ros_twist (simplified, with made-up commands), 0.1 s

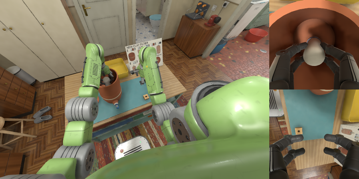R 508 -245 258, 20 0 -98, 98 2 20, 45, tips 19 -31 131, 18 30 130, -18 31 131, -18 -31 131. L 588 4 252, 0 0 -100, 2 -100 0, 29, tips 20 22 145, 18 -23 146, -18 -23 146, -18 23 146. Base. Camera 100 -27 818, 50 -20 -84, -38 -93 0

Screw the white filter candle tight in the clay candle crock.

right_twist: {linear: {x: 0.000, y: 0.000, z: 0.000}, angular: {x: 0.00, y: 0.00, z: 0.00}}
right_gripper: {position: 0.045}
right_thumb: {thumb_x: 0.000, thumb_y: 0.000, thumb_z: 0.000}
right_index: {index_x: 0.000, index_y: 0.000, index_z: 0.000}
right_middle: {middle_x: 0.000, middle_y: 0.000, middle_z: 0.000}
right_ring: {ring_x: 0.000, ring_y: 0.000, ring_z: 0.000}
left_twist: {linear: {x: 0.000, y: 0.000, z: 0.000}, angular: {x: 0.00, y: -0.01, z: -0.21}}
left_gripper: {position: 0.030}
left_thumb: {thumb_x: 0.000, thumb_y: 0.000, thumb_z: 0.000}
left_index: {index_x: 0.000, index_y: -0.012, index_z: -0.006}
left_middle: {middle_x: 0.000, middle_y: -0.010, middle_z: -0.006}
left_ring: {ring_x: 0.000, ring_y: 0.012, ring_z: -0.006}
cmd_vel: {linear: {x: 0.000, y: 0.000}, angular: {z: 0.00}}
